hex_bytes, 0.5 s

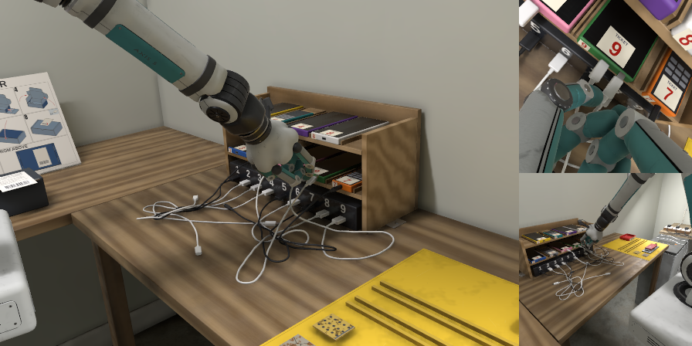R 54 354 941, 49 75 44, 49 19 -85, 13, tips 0 -17 146, -21 7 89, 7 10 145, 13 2 114, 9 -8 116. Base. Camera 459, -2 34 94, 100 7 0

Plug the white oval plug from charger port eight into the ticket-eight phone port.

800800800800800800C5F80078F7EE800800800837851802800800800800800800800800800
